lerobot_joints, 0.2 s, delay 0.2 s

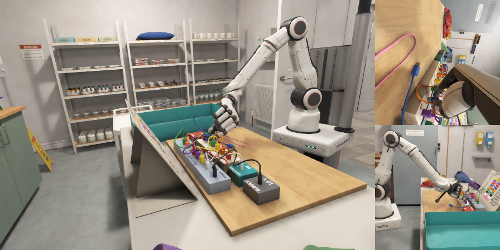R joints 26 11 126 -67 -59 -3, 659 -89 89, 82 -16 -55, 22 97 5, 0, tips 20 53 176, 24 82 179, 10 64 89, -15 61 80, -31 59 72. Torso joints 390. Base. Camera 1194 536 388, -53 -80 -29, -82 57 -6
{"j1.pos": 26.3, "j2.pos": 10.9, "j3.pos": 126.4, "j4.pos": -67.4, "j5.pos": -58.7, "j6.pos": -3.0, "grip.pos": 0, "thumb_x.pos": 19.8, "thumb_y.pos": 53.0, "thumb_z.pos": 176.0, "index_x.pos": 23.6, "index_y.pos": 81.6, "index_z.pos": 178.6, "middle_x.pos": 9.5, "middle_y.pos": 64.0, "middle_z.pos": 88.9, "ring_x.pos": -14.7, "ring_y.pos": 61.4, "ring_z.pos": 79.5, "little_x.pos": -31.4, "little_y.pos": 59.3, "little_z.pos": 71.7, "t1.pos": 390.1, "forward.pos": 0.0, "left.pos": 0.0, "turn_left.pos": 0.0}

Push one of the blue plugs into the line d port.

{"j1.pos": 26.0, "j2.pos": 10.4, "j3.pos": 126.3, "j4.pos": -67.9, "j5.pos": -58.2, "j6.pos": -2.3, "grip.pos": 0, "thumb_x.pos": 22.2, "thumb_y.pos": 62.3, "thumb_z.pos": 173.0, "index_x.pos": 24.3, "index_y.pos": 69.4, "index_z.pos": 174.6, "middle_x.pos": 9.4, "middle_y.pos": 64.1, "middle_z.pos": 88.9, "ring_x.pos": -15.0, "ring_y.pos": 61.6, "ring_z.pos": 79.3, "little_x.pos": -30.8, "little_y.pos": 59.2, "little_z.pos": 72.0, "t1.pos": 390.0, "forward.pos": -0.1, "left.pos": -0.1, "turn_left.pos": 0.0}
